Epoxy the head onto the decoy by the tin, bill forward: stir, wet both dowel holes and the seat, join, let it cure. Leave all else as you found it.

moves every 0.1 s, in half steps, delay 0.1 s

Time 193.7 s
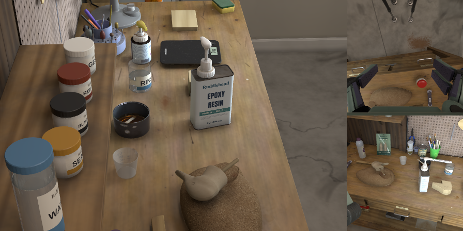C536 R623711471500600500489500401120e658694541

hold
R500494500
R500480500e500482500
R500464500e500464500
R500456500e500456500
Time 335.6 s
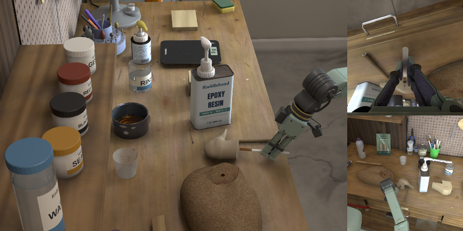C536 R566759567456590502480492402008e667730612

R474500506
R474500506
R472502506
R472502506
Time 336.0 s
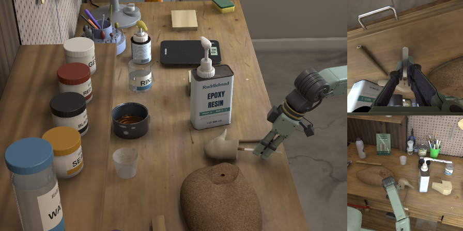C536 R561760568456590502481492402008e663730612

R472500506
R472500504
R474500502
R484498500
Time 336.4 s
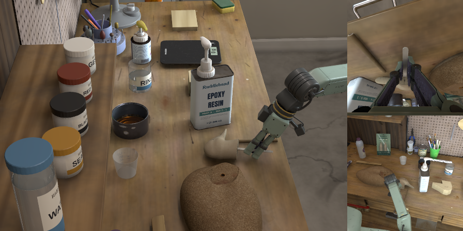C536 R555760569456590502480492402008e658729612

R494494502
R500496504
hold
R502502504
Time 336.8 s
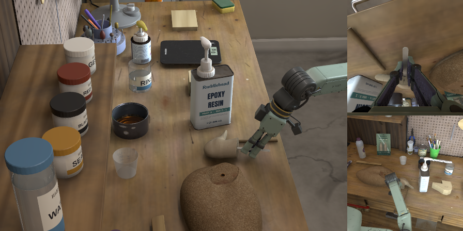C536 R554759570456590502480492402008e656729612

R502506502
R500508500
R500506498
R500504498
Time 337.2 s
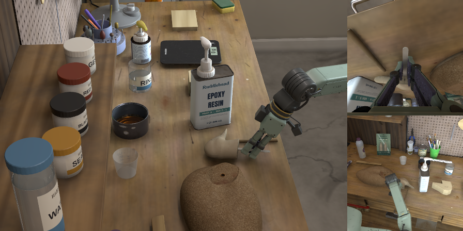C536 R554761570456590502480492402008e657729612

R500500496
R498496496
R498494498
R494496500
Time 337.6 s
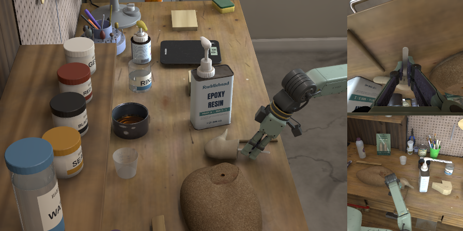C536 R553760569456590502480492402008e656729612

R490498502
R490498502
R496496504
R500496504
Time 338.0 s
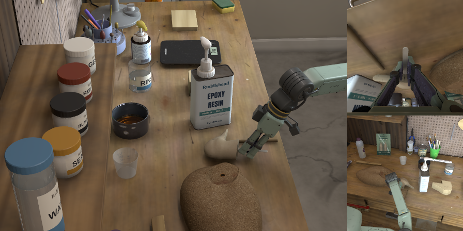C536 R552760570456590502480492402008e655729612

R502498504
R500502502
R500506502
R500506500
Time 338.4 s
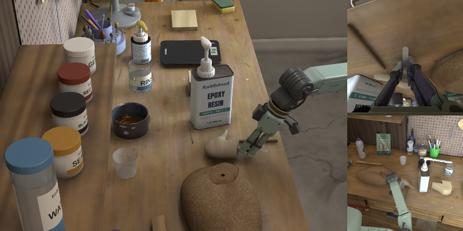C536 R552760570456590502480492402008e655729612

R500506498
R500504496
R500502496
hold
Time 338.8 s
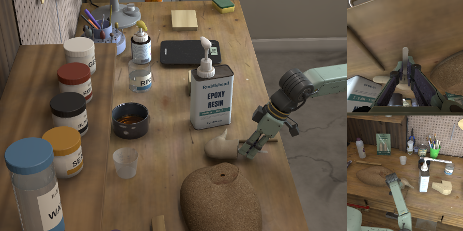C536 R552761570456590502480492402008e655729612

hold
R500496498
R500494498
hold
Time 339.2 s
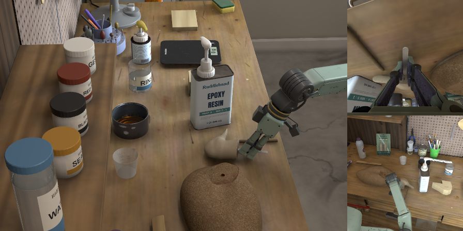C536 R552760570456590502480492402008e655729612

hold
R500498502
R500494502
R500496504
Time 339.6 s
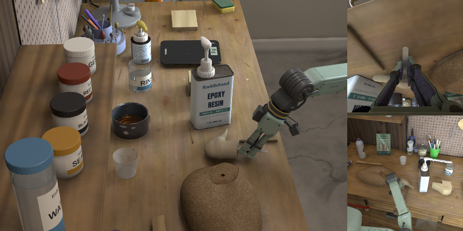C536 R552760570456590502480492402008e655729612

R500498504
R500502504
R500504502
R500506500
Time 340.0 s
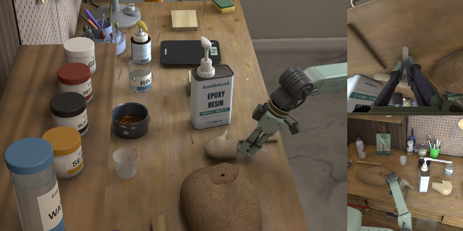C536 R552760571456590502480492402008e655729612

R500508498
R500504496
R500500496
R500496496
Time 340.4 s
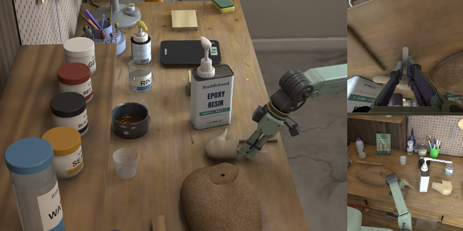C536 R552761570456590502480492402008e655729612

R500496498
R500496502
R500498504
hold
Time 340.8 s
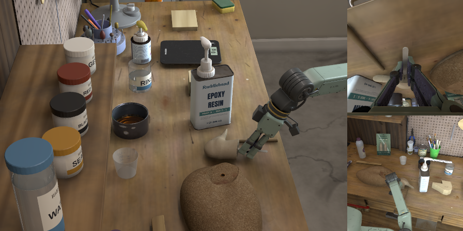C536 R552760570456590502480492402008e655729612

hold
R502500500
R506500498
R520500494
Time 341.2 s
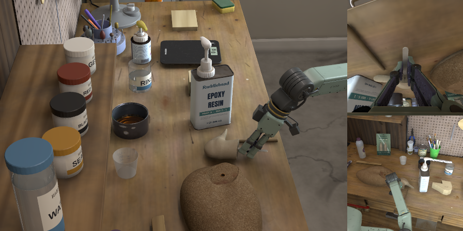C536 R552760570456590502480492402008e655729612

R534498492
R540498492
R540498492
R540500492
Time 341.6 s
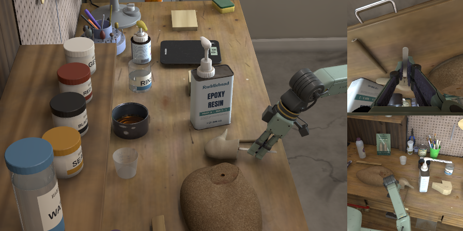C536 R559760568455590502480493402008e660729612

R540498492
R540498492
R538500492
R534504486
